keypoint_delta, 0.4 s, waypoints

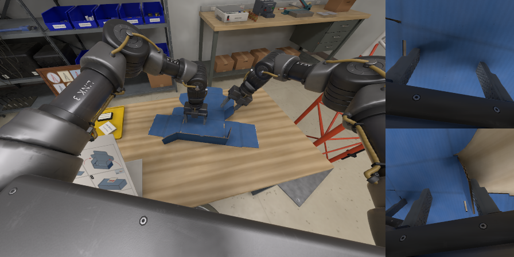R 193 496 512, -41 91 7, 90 42 -14, 60. L 15 546 457, 0 100 1, 99 0 -14, 90. Base. Head 10 54. Camera 561, 0 80 60, 100 0 0

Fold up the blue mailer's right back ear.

R459503510503500498494497499 L500519501505500497496500499 B500500500
